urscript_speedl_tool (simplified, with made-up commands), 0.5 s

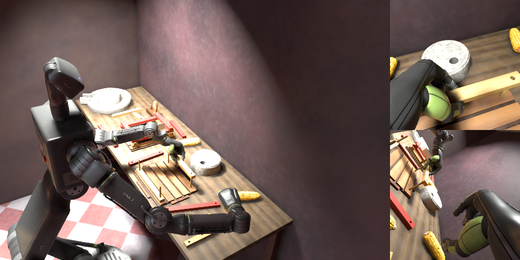R 181 993 1019, 18 73 66, -45 -54 72, 30, tips 15 16 124, 15 78 125, 6 44 74, -10 40 66, -21 39 60. L -33 1065 1378, 28 87 -41, -82 -1 -57, 11, tips 14 -29 124, 16 -65 125, 6 -45 63, -10 -43 56, -21 -41 52. Base. Camera 1175, 3 53 84, 100 -5 0

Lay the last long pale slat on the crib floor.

right: speedl(in_tool([0.000, 0.000, 0.000, 0.00, 0.00, 0.00]), a=5)
right: rq_move(175)
right: set_thumb([0.000, 0.000, 0.000])
right: set_index([0.000, 0.000, 0.000])
right: set_middle([0.000, 0.000, 0.000])
right: set_ring([0.000, 0.000, 0.000])
right: set_little([0.000, 0.000, 0.000])
left: speedl(in_tool([-0.055, -0.001, 0.099, 0.00, 0.00, 0.00]), a=5)
left: rq_move(255)
left: set_thumb([0.000, 0.000, 0.000])
left: set_index([0.000, 0.000, 0.000])
left: set_middle([0.000, 0.000, 0.000])
left: set_ring([0.000, 0.000, 0.000])
left: set_little([0.000, 0.000, 0.000])
set_base([0.000, 0.000, 0.000])
